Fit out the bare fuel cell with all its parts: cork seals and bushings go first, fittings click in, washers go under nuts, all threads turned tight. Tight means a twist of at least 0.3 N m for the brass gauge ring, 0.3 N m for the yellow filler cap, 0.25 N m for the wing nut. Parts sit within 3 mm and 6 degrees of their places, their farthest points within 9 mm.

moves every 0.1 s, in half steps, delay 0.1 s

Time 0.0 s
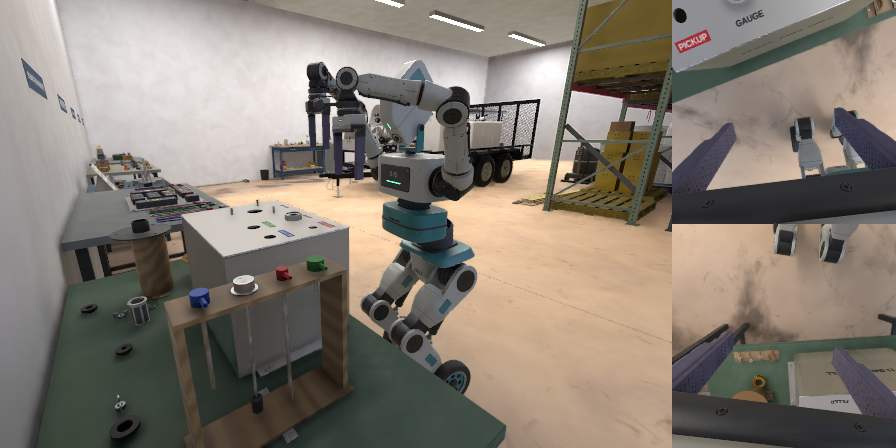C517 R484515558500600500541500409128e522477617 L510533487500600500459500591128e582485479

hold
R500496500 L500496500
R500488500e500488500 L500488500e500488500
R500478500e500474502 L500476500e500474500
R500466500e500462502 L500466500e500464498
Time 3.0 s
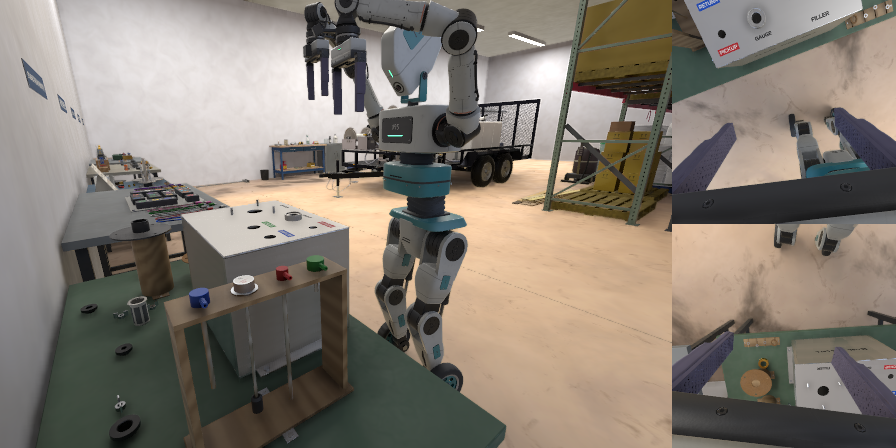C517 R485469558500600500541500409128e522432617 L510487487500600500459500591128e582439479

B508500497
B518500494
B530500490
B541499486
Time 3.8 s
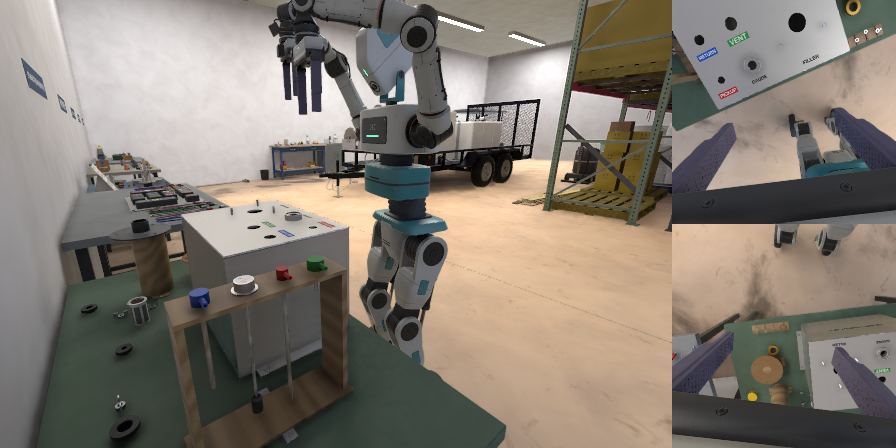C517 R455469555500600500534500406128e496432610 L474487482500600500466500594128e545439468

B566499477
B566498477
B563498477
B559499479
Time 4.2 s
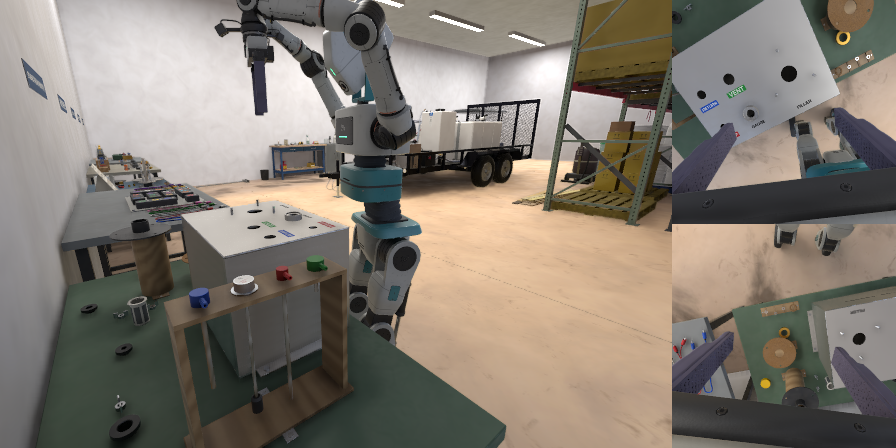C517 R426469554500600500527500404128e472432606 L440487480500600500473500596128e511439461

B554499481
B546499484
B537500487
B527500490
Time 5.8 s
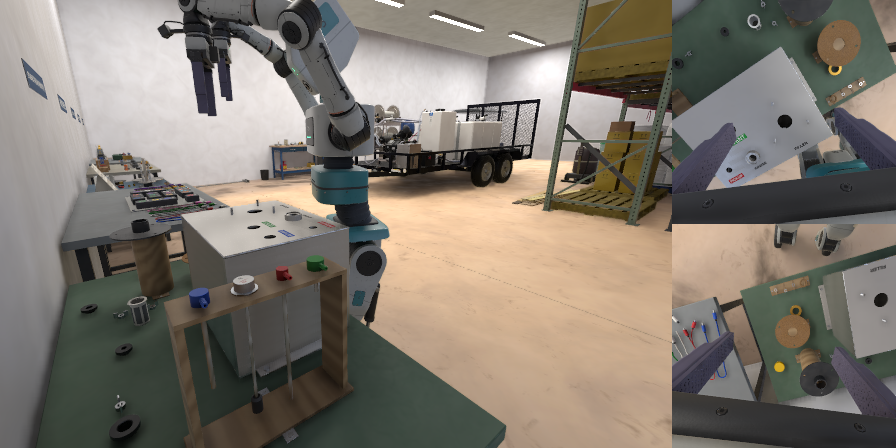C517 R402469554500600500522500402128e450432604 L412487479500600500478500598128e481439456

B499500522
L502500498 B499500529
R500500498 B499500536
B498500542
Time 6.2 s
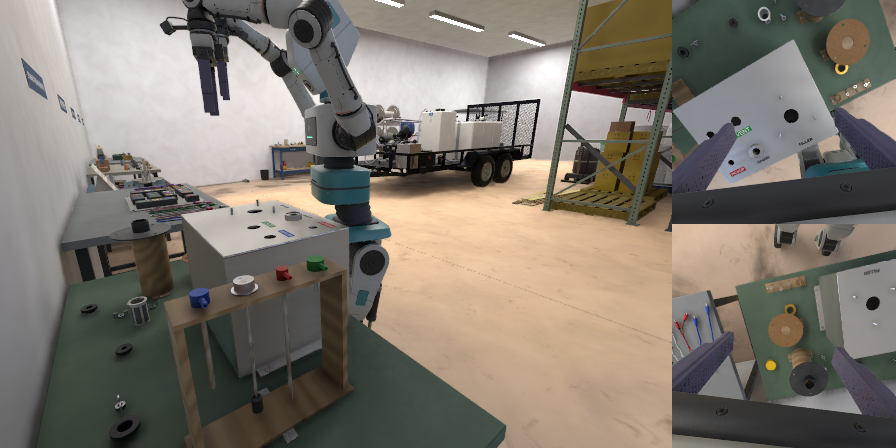C517 R403469545500600500530500405128e446432598 L419487471500600500470500595128e490439454

B498500548
B498500554
R502500498 B497500559
B497500564
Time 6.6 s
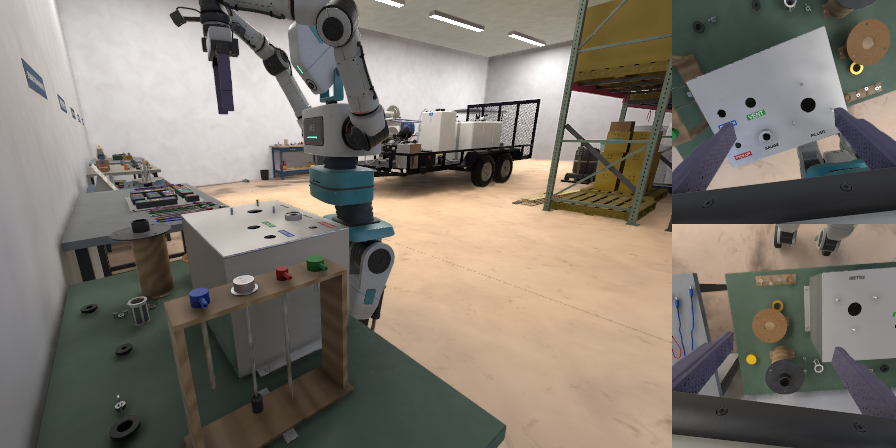C517 R407469528500600500545500411128e441432587 L435487457500600500455500589128e508439452

L502500500 B497500569
B497500573
L502500500 B497499576
B497499578
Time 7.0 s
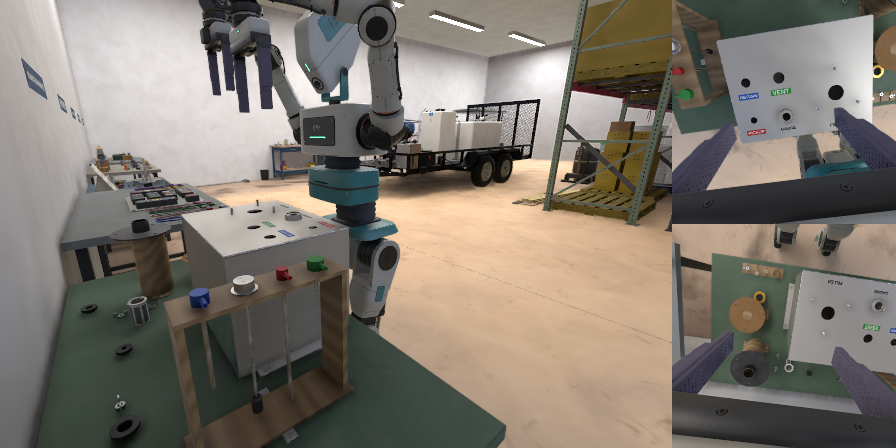C517 R417469505500600500563500423128e437432571 L460487443500600500437500577128e532439454

B497500581
B497500583
L502500498 B496500583
B496500583
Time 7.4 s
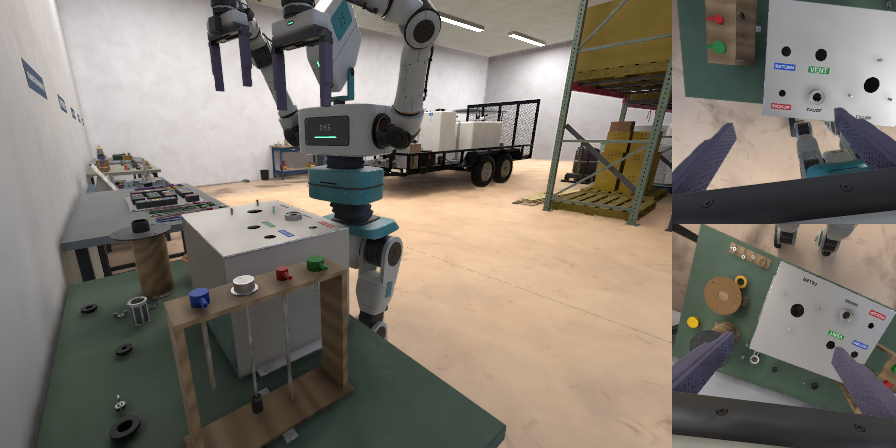C517 R433469484500600500581500441128e437432553 L490487434500600500419500559128e557439463

B497500583
B497499583
R500500498 B497499581
B497500578
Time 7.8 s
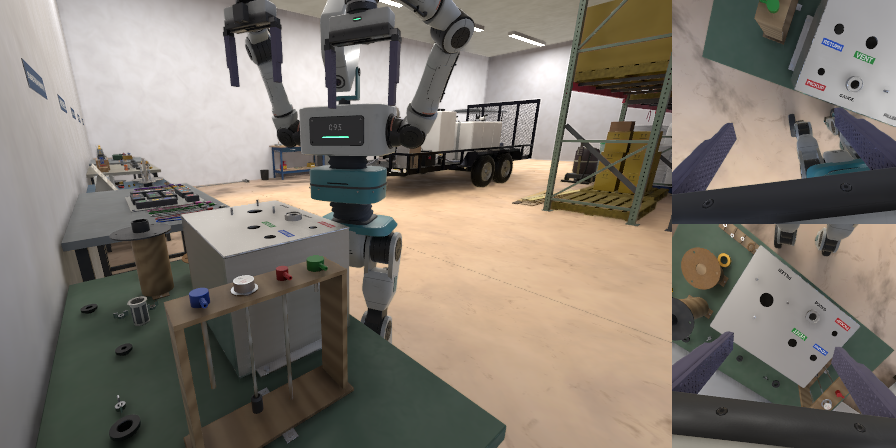C517 R454469467500600500593500463128e441432534 L522487433499600500407500537128e580439477

B497500575
R500500500 B497500572
B497500568
L498500500 B497500564
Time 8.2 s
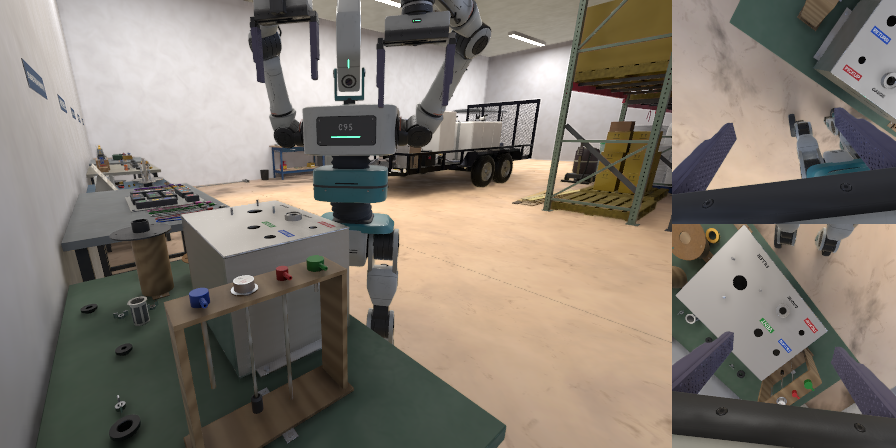C517 R476469457500600500599500484128e448432519 L550487439499600500401500516128e597439494

L498500500 B497500559
B498500553
R498500500 B498500547
B499500541
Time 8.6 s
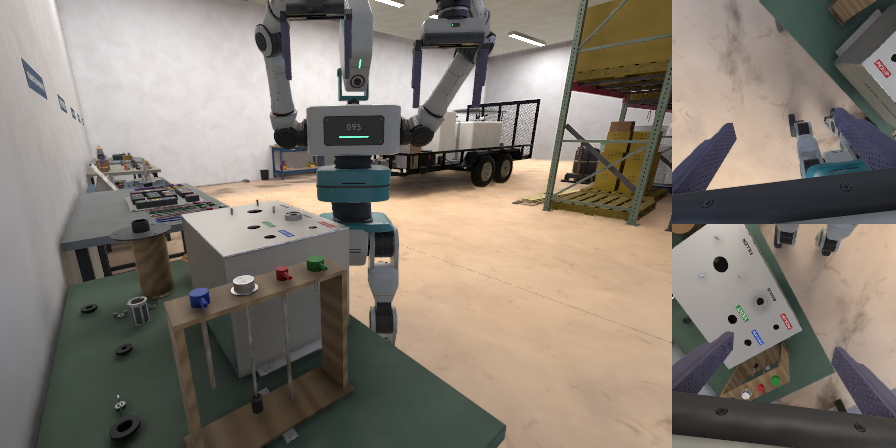C517 R494469452500600500600500500128e456432510 L570487447500600500400500499128e606439510

B499500535
B499500528
R498500500 L498500498 B499500521
B499500514
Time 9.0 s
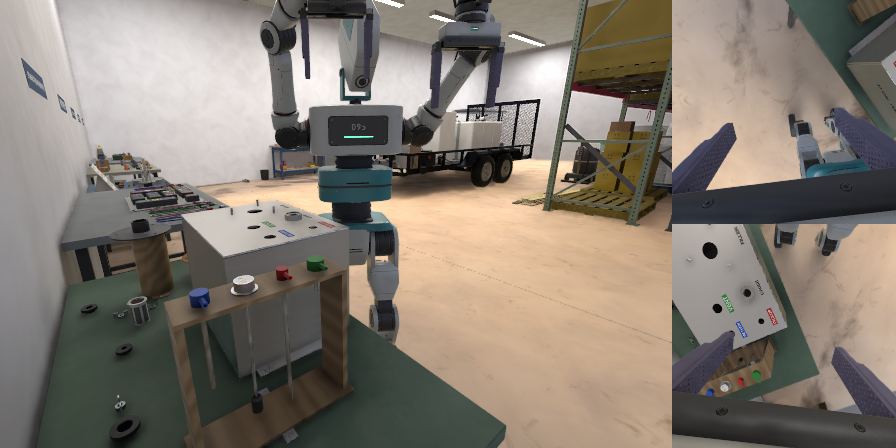C517 R504469451500600500600500509128e460432505 L579487452500600500400500490128e610439518

B500500507
hold
hold
hold
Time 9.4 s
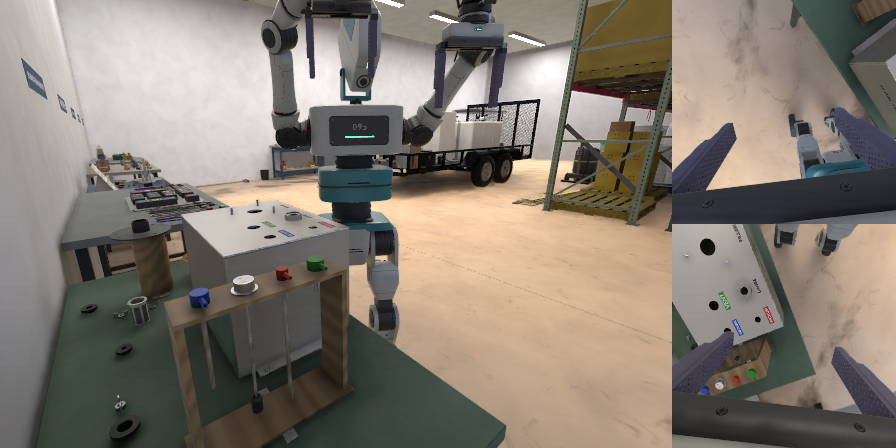C517 R505469451500600500599500511128e461432504 L580487453500600500401500489128e611439519

hold
hold
hold
B501500502
B504500513
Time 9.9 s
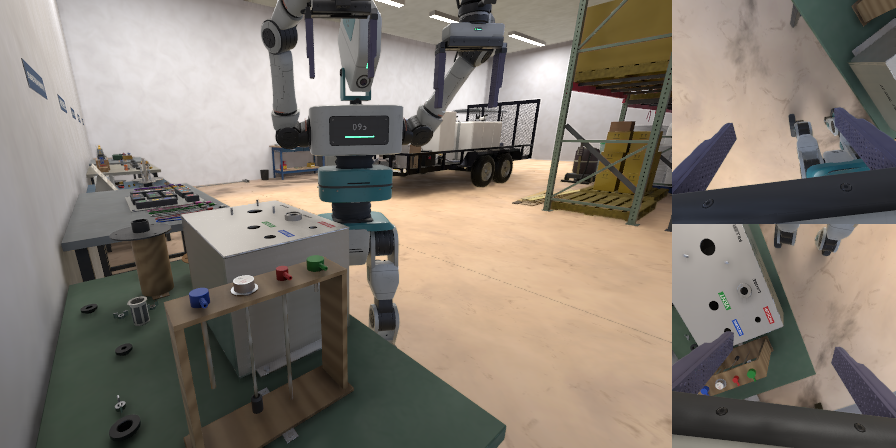C517 R505469451500600500599500511128e461432504 L581487453500600500401500489128e611439519

B509500530
L504502500 B514501547
R506502497 B518501557
L504500500 B519501560
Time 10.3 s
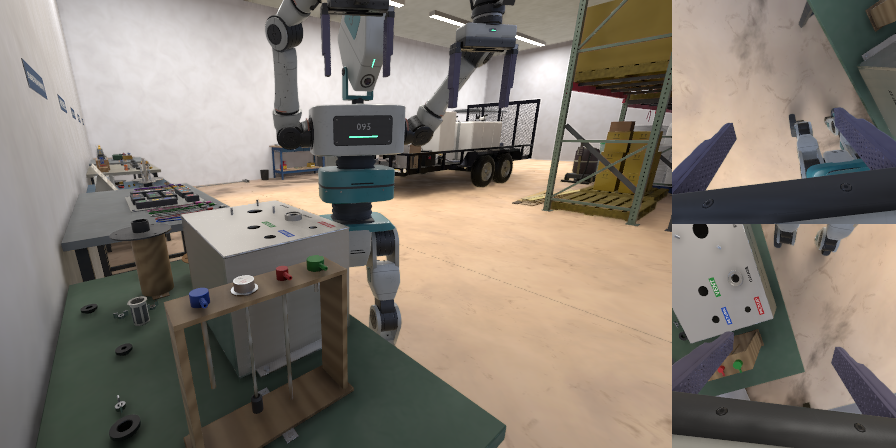C517 R520469445500600500597500523128e470432492 L595487457500600500403500477128e616439526

B517501555
B513501543
R498498502 B508500526
hold
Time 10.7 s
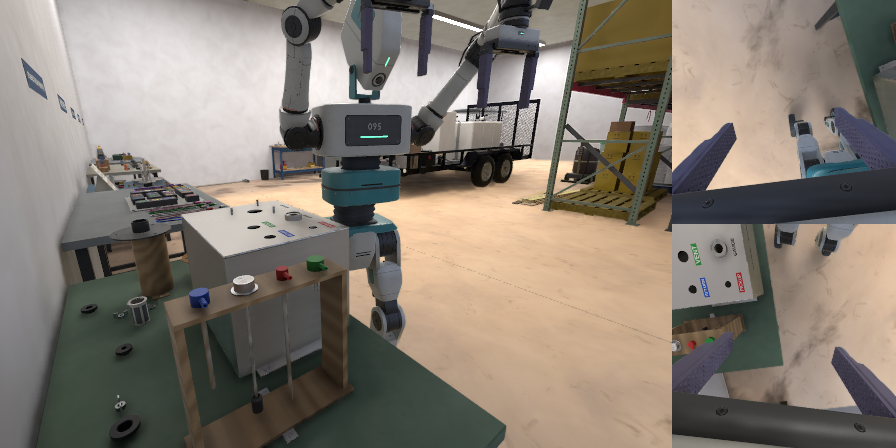C517 R537469441500600500593500536128e480432481 L610487462500600500407499464128e621439534

R494500501 L496500498
hold
hold
L502500500
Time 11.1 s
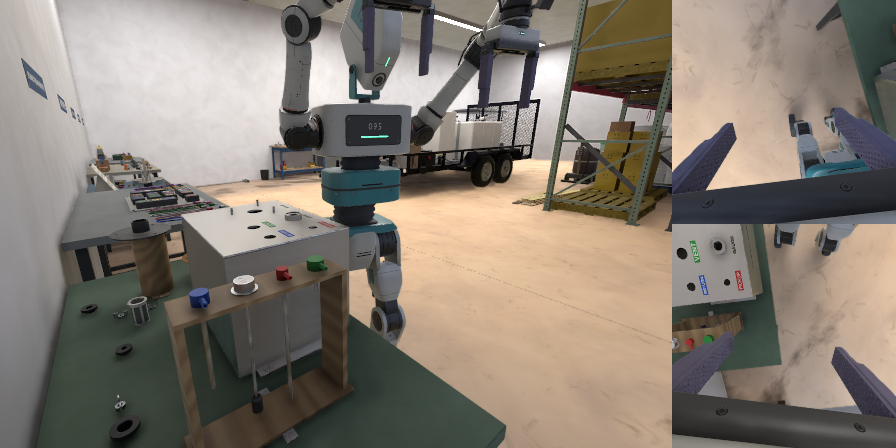C517 R536469441500600500593500536128e480432481 L609487462500600500407500464128e621439533

hold
hold
R484508498500504500460
R467520496500508502460e454500487
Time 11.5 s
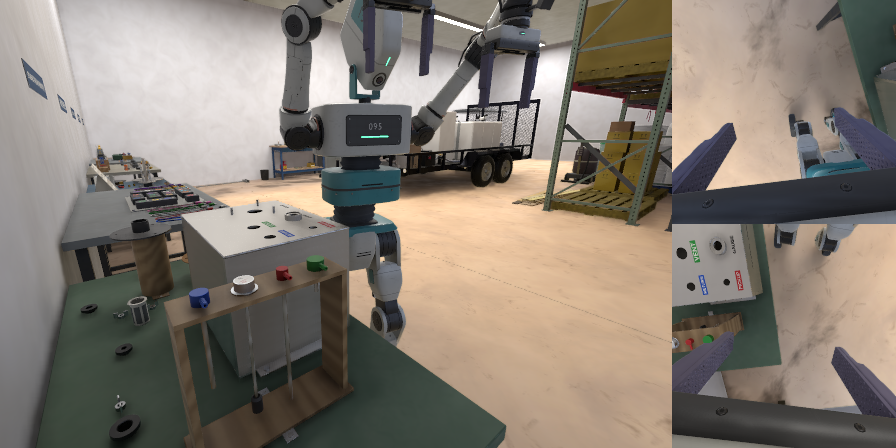C517 R535470440500600500594500535128e478431481 L609487462500600500407500464128e621439533

R443534492500516502460e423508474
R424546486498520502500e404516470
R412552486498522502460e398524473
R410552486498524502460e401530477
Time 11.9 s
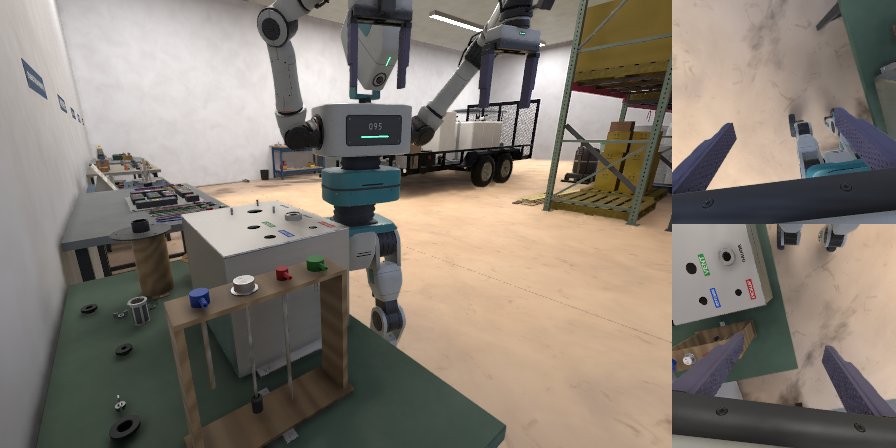C517 R520479438498600499598502522088e459434475 L609487462500600500407500464128e621439533

R408554486498526502464e405536478
R408556486500526504500e410540486
R408556486500524504500e414548485
R408556484498524504500
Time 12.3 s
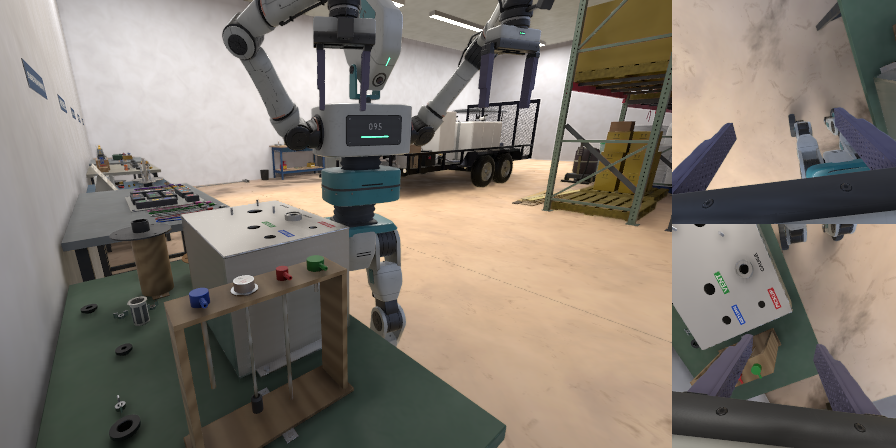C517 R500491435496600498600504502058e439443471 L609487462500600500407500464128e621439533

R408558484498522504500e421554497
R410558484498522502500e425560496
R409558482498522502500
R409556482498522504500e436564505
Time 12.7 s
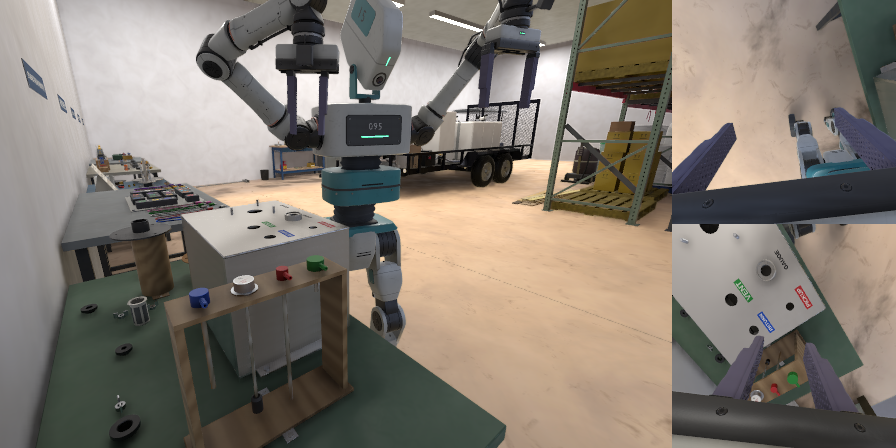C517 R480504431495600498599505485052e422456471 L609487462500600500407500464128e621439533

R409556482498522504500e440570507
R411556480496522504500
R411558480496520502500
R409556480496520502500e454576517
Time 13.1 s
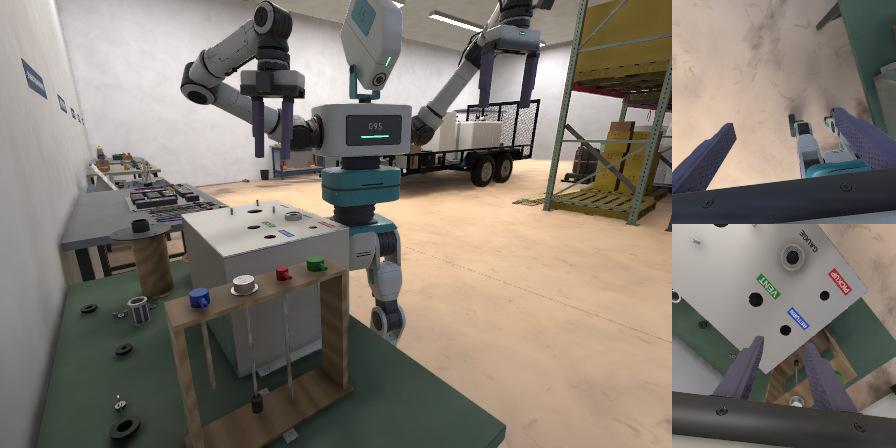C517 R460517426493600496595506469052e409472473 L609487462500600500407500464128e621439533

R409556480498522504500
R411558478498522504500
R411558478496520502500
R409558478496520502500
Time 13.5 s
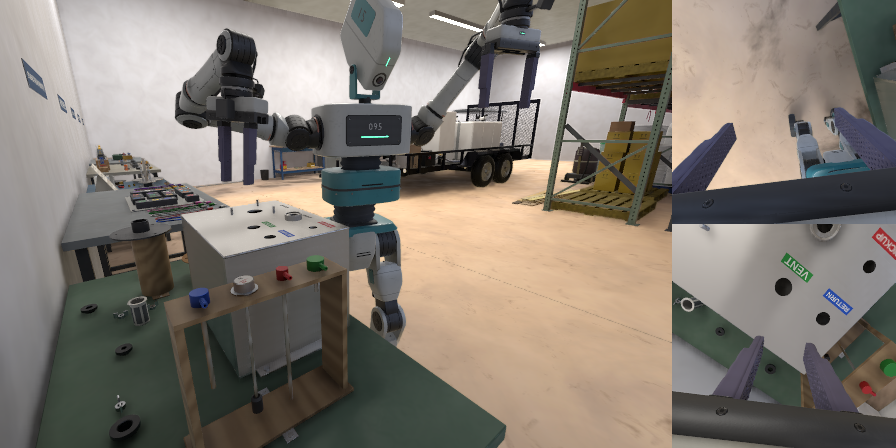C517 R440529421491599496589507454052e401487478 L609487462500600500407500464128e621439533

R411560480496520504500
R413562479496520504500
R415564479496520502500
R417566481496520502500
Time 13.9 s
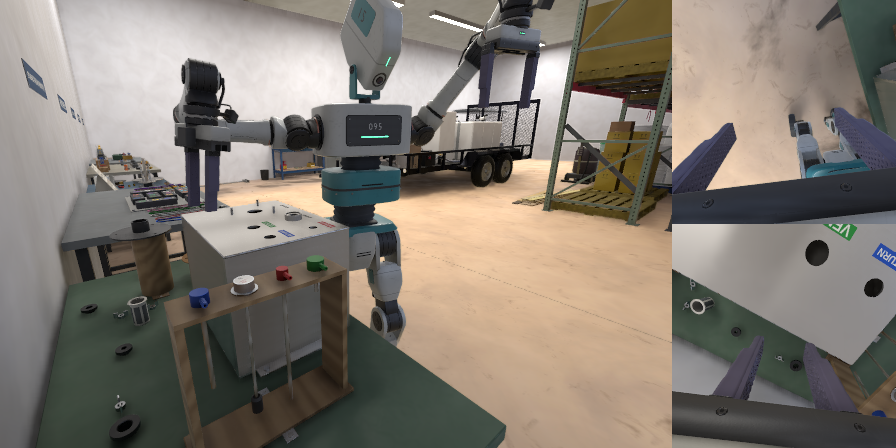C517 R421543417488599496580507441052e397499484 L609487462500600500407500464128e621439533

R420570483494520503500
R424574484494518503500e490524523
R426578488496518502500e490514523
R428580490496518502500
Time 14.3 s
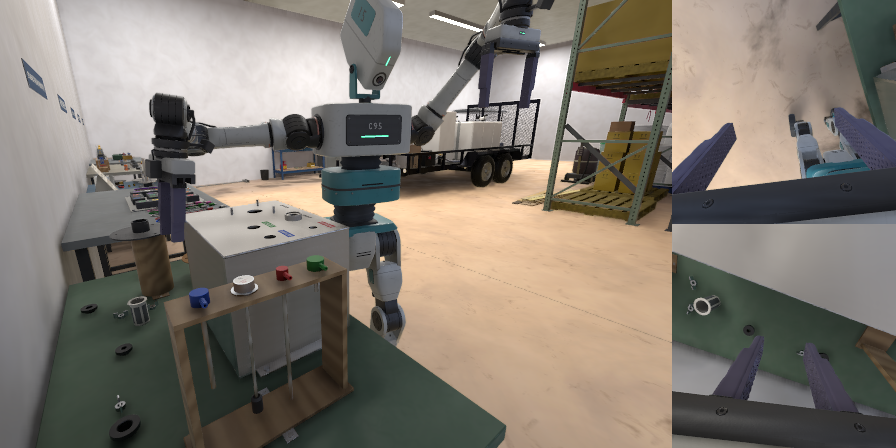C517 R404559414487599495571506430052e395504489 L609487462500600500407500464128e621439533

R433584491494518503500
R435584493494518503500
R437586495494518503500
R439586493494518503500
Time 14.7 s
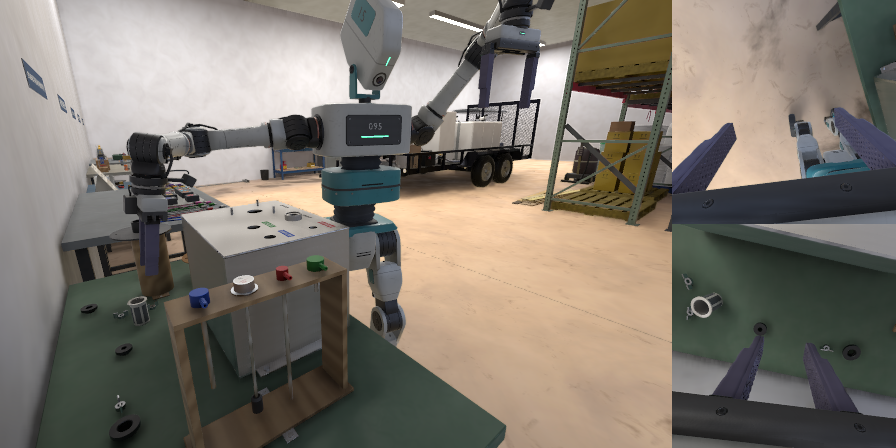C517 R389578412484599494560505421052e394505491 L609487462500600500407500464128e621439533

R441588494496518500500e504484481
R441590496496518500500e509482471
R448594500494518501500e514490464
R452594503494518503500e520500460
